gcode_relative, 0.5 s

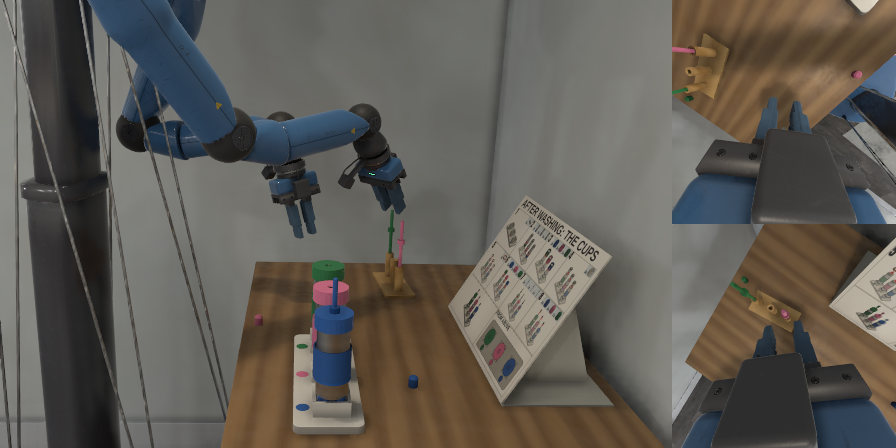R 485 299 224, 28 43 -86, 84 -55 0, 28. L 304 216 173, 25 0 -97, -76 -62 -20, 21. Base. Camera 607 -1188 586, -16 95 -27, 98 17 3

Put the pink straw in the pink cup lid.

T1 G91 G1 X3.8 Y7.1 Z-8.1 A0.3 B-0.3 C0.7 S28.0
